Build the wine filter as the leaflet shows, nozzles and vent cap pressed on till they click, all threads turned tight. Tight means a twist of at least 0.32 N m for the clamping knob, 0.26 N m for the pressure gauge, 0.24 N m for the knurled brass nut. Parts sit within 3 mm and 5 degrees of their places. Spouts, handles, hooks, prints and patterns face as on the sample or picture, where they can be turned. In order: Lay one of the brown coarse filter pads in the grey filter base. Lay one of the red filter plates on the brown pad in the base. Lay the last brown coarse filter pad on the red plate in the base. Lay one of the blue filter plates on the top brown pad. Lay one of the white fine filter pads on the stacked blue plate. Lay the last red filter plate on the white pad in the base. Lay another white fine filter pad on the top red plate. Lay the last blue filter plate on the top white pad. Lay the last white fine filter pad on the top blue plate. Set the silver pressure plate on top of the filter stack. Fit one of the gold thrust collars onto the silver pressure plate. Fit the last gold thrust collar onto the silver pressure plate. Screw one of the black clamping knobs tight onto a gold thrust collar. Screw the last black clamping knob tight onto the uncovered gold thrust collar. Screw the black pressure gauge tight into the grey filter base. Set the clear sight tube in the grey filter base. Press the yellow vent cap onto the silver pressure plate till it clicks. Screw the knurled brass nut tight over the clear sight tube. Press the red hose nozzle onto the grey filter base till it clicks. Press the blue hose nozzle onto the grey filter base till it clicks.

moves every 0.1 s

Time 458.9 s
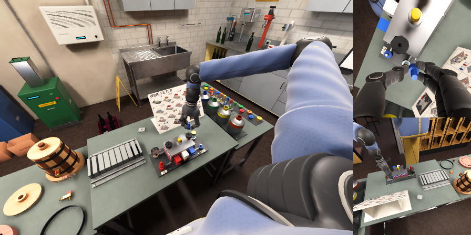C542 R524655397499600500418499557014t500482676i515517677m485519678e621536377

R539515475500506499500e536515477
R533521471500506499500e532515479
R528524469500505500500e529517479
R524525471500504500500
R516523479500503500500
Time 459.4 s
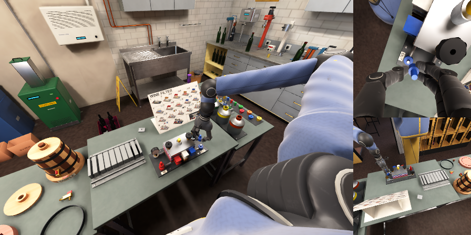C542 R540668382500600501424499564014t500482676i515517677m485518678e638544365

R508519488499502499500
R502510494
R499502498500500500500
hold
hold
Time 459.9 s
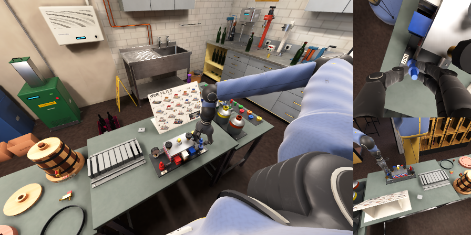C542 R542672380500600500424500565014t500482676i515517677m485518678e640547365

hold
hold
hold
R500504497502500501500
R501510495504500502500
R502509496
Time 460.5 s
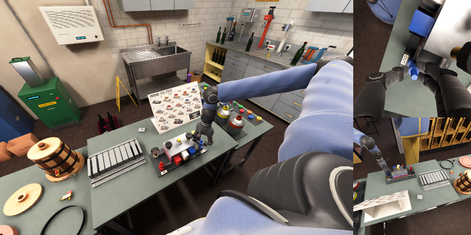C542 R542675380499600503424497565014t500482676i515517677m485518678e641548363

R501504499
R500501500
R499501500501500500500
R499502499
R500502498
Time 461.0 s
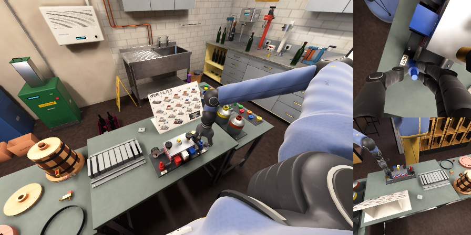C542 R542677380499600504424496565014t500482676i515517677m485518678e641549363

R500501498
hold
hold
R499504499t500520491i500485495m500481492
R499508499t500526486i500480492m500476489
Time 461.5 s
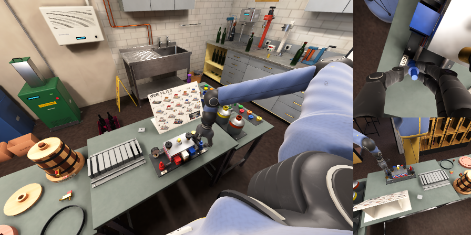C542 R542678380498600504424496565013t500482676i515517677m485518677e641550364

R500508499t500527486i500480492m500476489e502508499
R500507499t500527486e503510498
R500509498
R499510499t500527486i500479491m500477491
R499512499
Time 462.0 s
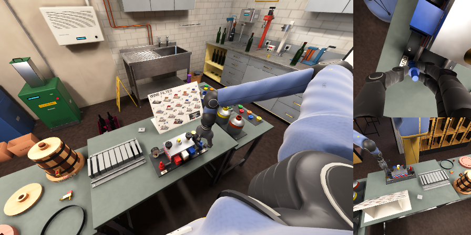C542 R542680381498600505424496565012t500483675i515516676m485518677e641552364

R500513499
hold
hold
R500505499
R500500499
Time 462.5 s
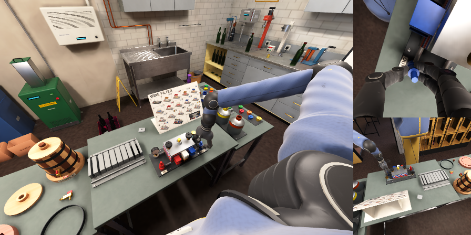C542 R542681381498600505424495565011t500482675i515514676m485518677e641553364

R500496499
R500493499
R500493499
hold
hold
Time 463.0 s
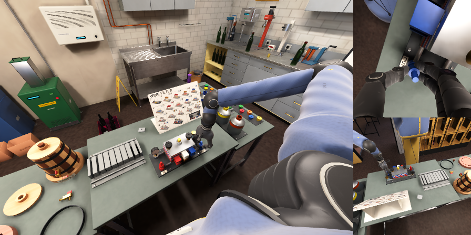C542 R542681380499600504424496565012t500483675i515515677m485519678e641552363

R500498498i500480491m500475489
hold
hold
hold
R500498499
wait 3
Rt500519492i500485494m500481493
Rt500506498i500496498m500494498
Rt500499500i500501500m500501500
Rt500498500i500502500m500502500
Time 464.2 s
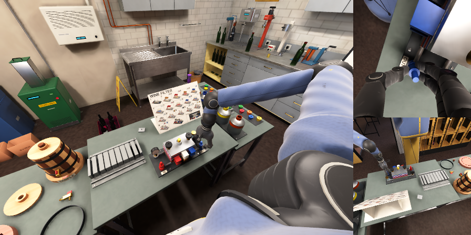C542 R542681380498600504424496565015t500482675i515517677m485521679e641553363

Rt500497500i500503500m500503500
Rt500497500i500503500
Rm500502500
R499499499t500499500
R499498499
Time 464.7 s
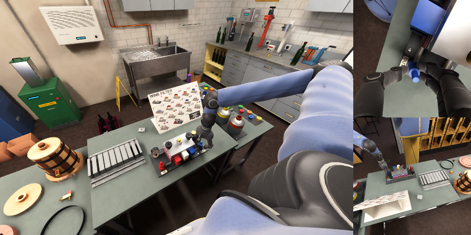C542 R542681380499600504424496565021t500478675i515520677m485525679e641553363

R499495499
R500492499
R500494499
hold
Rt500499501i500502501m500498499
Rt500502501m500493499
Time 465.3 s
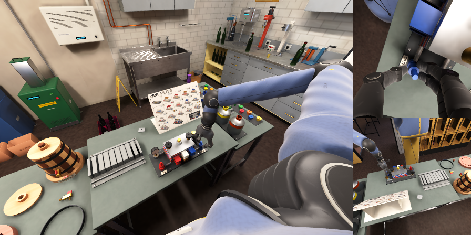C542 R542679380498600504424496565022t500478676i515521678m485524678e641552363

hold
Rt500504500m500495500
Rt500504500m500501500
Rt500506498i500495499m500494498
Rt500516493i500486495m500484494
R499498499t500520490i500483493m500480492
